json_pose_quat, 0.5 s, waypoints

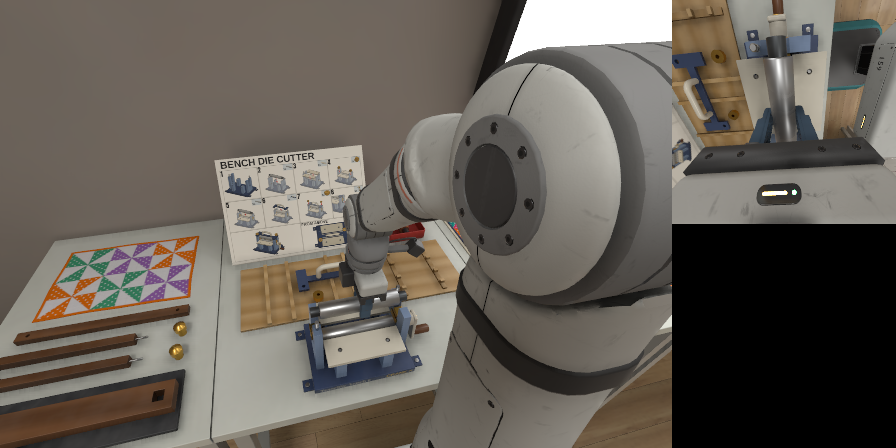R 391 -4 965, 1 0 -100, -100 -1 -1, 31. Base. Camera 8 132 1500, 76 -16 -63, -21 -98 0
{"arm": {"position": [0.391, -0.004, 0.965], "rotation": [0.003, -0.710, 0.704, -0.004], "gripper": 0.031}, "base": [0.000, 0.000, 0.000]}

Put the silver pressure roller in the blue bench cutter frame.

{"arm": {"position": [0.390, -0.004, 0.957], "rotation": [0.003, -0.712, 0.703, -0.001], "gripper": 0.000}}
